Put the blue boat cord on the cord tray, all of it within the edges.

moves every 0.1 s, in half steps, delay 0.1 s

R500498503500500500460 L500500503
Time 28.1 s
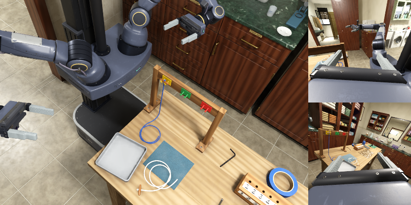C556 R433670340599507489492461408110e360667424 L533675454419507442443511581110e539630540

R511506507500498503460
R526518517502496509460
R548534528506494513500
R562546537508492519460
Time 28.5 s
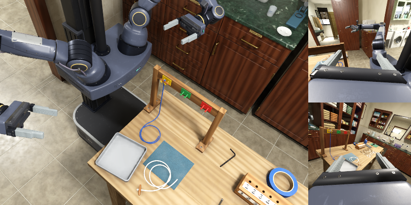C556 R437673342599511491496462408094e360666424 L533675454419507442443511581110e539630540

R572554543507490522464
R578556548509488524500
R578556548509488524500
R576556547507490525500
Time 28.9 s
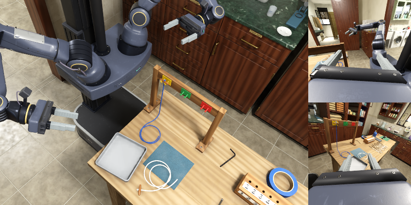C556 R456686353595530501511469406050e366656422 L533675454419507442443511581110e539630540

R577558549507490525500
R577558549510488525500e541464468
R576558547510488525500
R574556546507490525500
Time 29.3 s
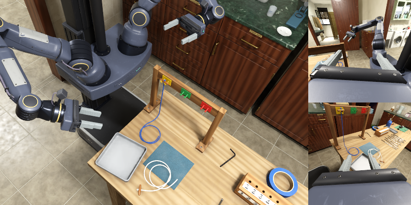C556 R473700363587547512525479405050e376648415 L533675454419507442443511581110e539630540

R574556546507490525500
R576556547509490524500
R576556547507490522500
R571554548506490521500
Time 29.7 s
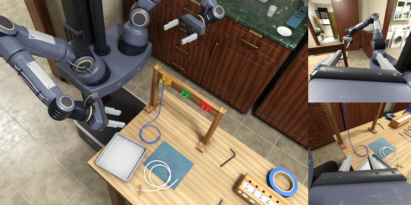C556 R488711372578559521534489406050e387642406 L533675454419507442443511581110e539630540

R572554550505492519500
R570554550504494515500
R570554550504496512500
R565552550503496508500
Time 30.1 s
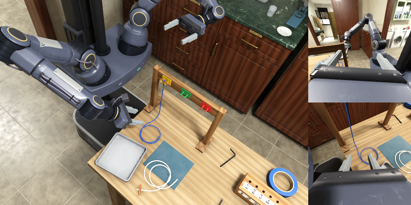C556 R506725383567568529541498409050e404644390 L533675454419507442443511581110e538630540

R560548547501498504500
R544538537e541528458
R527522525e521522471
R510506510500500500500 L498498501
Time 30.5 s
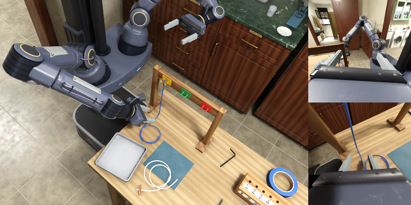C556 R516734391566569530541500409050e413649380 L533675454419507442443511581110e538629540

hold
R498498501
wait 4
R498498501
hold
hold
R513502513e511506491
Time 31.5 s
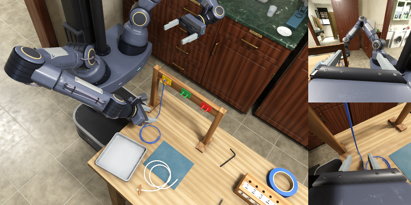C556 R517733392565570530542500409050e413649380 L533675454419507442443511581110e539630540

R527506522e525512483
R537508527e535514480
R535508526e536512482
R531508524e532514482
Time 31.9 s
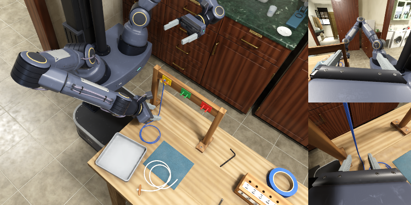C556 R524735397565570530542500409050e420652376 L533675454419507442443511581110e539629540

R526506520e520524480
R513502513e509520485
R504498505e502508493
hold
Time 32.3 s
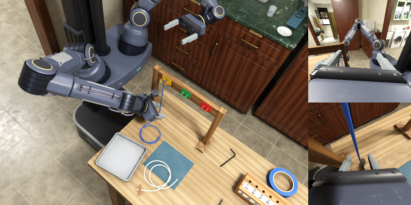C556 R528736399565570530542500409050e422655373 L533675454419507442443511581110e539629540

hold
R498500501500500500460
R498500501500500500460
R498498501500500500460
hold
